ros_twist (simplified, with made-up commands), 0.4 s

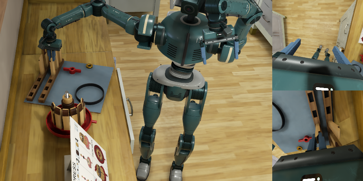R 139 -711 1069, 0 -1 -100, 4 -100 1, 9. L 459 126 1473, 18 30 -94, 20 -94 -26, 110. Base. Camera 1571 -54 2239, -74 -9 -67, -18 98 7

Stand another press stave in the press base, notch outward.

right_twist: {linear: {x: 0.023, y: 0.008, z: 0.111}, angular: {x: 0.00, y: 0.00, z: 0.00}}
right_gripper: {position: 0.000}
left_twist: {linear: {x: 0.000, y: 0.000, z: 0.000}, angular: {x: 0.00, y: 0.00, z: 0.00}}
left_gripper: {position: 0.110}
cmd_vel: {linear: {x: 0.000, y: 0.000}, angular: {z: 0.000}}
